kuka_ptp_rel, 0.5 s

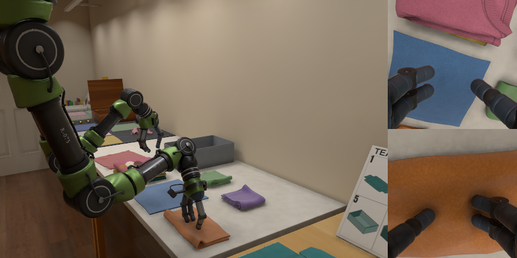R joints -18 11 92 -41 -111 -84, 510 -150 20, 0 0 -100, 0 100 0, 39, tips 0 -28 144, 12 29 146, -12 28 146. L joints 3 7 124 -9 -88 -169, 533 258 178, 7 0 -100, 96 27 7, 40, tips 0 29 145, 12 -28 147, -12 -28 147. Torso joints 624. Base. Camera 54 -1006 538, 47 86 -21, 88 -48 -3

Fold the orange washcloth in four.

R: PTP_REL {A1 -0.04, A2 -0.10, A3 0.17, A4 -0.03, A5 -0.05, A6 0.01}
R: GRIP(10.7)
R: SET_thumb({thumb_x 0.0, thumb_y 4.0, thumb_z 0.3})
R: SET_index({index_x 0.0, index_y -5.8, index_z 0.2})
R: SET_middle({middle_x 0.0, middle_y -5.5, middle_z 0.2})
L: PTP_REL {A1 -0.04, A2 -0.17, A3 0.25, A4 -0.02, A5 -0.05, A6 0.03}
